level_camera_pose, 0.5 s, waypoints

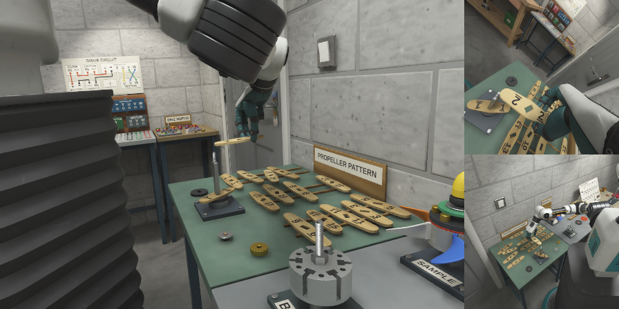R 36 137 796, 2 100 1, -39 0 92, 27, tips 15 26 124, 24 69 125, 6 67 125, -10 43 56, -22 42 51. Base. Camera 322, -2 22 97, 100 7 0
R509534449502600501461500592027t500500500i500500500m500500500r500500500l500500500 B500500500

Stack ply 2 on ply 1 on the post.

R490536445501600502421500561012t501520493i499488497m500490496
